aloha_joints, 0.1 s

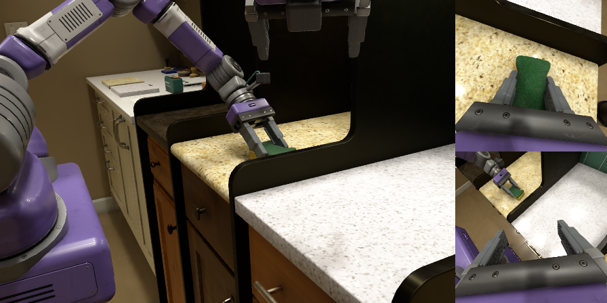R joints 14 -4 -12 109 33 63 83, 403 -267 278, 44 61 -66, 80 -60 -1, 94. L joints 5 48 -6 90 46 48 57, 543 81 27, 14 -72 -68, -98 -18 -1, 50. Torso joints 247. Camera 104 -705 318, 37 88 -31, 91 -41 -6
[0.079, 0.838, -0.110, 1.572, 0.797, 0.832, 0.993, 0.53, 0.251, -0.072, -0.212, 1.908, 0.582, 1.102, 1.447, 1.00, 0.247]

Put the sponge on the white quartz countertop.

[0.124, 0.786, -0.112, 1.660, 0.796, 0.830, 0.936, 0.51, 0.250, -0.072, -0.210, 1.907, 0.582, 1.101, 1.449, 1.00, 0.247]
